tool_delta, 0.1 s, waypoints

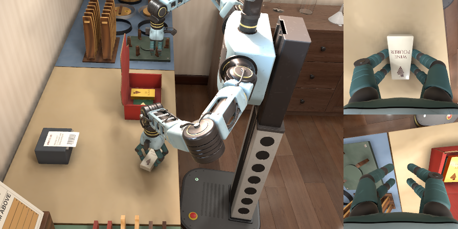R -29 841 1425, 1 100 9, -8 9 -99, 26, tips 19 -21 131, 19 21 131, -19 21 131, -19 -21 131. L -25 965 853, 0 100 0, 90 0 -44, 39, tips 19 27 130, 19 -29 131, -19 -28 131, -19 27 131. Base. Camera 1803, 3 66 75, 100 -5 0

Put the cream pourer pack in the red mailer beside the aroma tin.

R500500500500500501499t500500500i500500500m500500500r500499500 L500499499500500500486t500492498i500514497m500514497r500487497 B500500500
